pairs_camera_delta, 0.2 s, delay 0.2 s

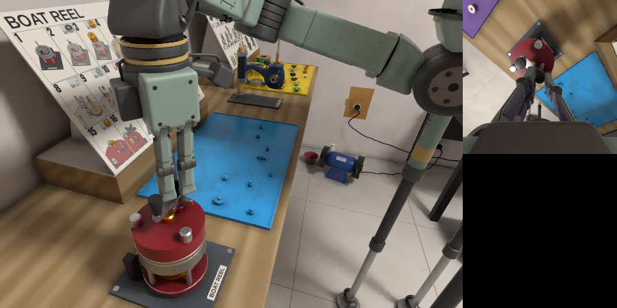R -76 33 354, -1 84 55, -50 -48 72, 16. Camera 387, 1 -84 -55

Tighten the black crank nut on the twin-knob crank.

position x=+1 y=+0 z=+0 rotation rx=-0.3 ry=+19.1 rz=+12.5 grip=-16
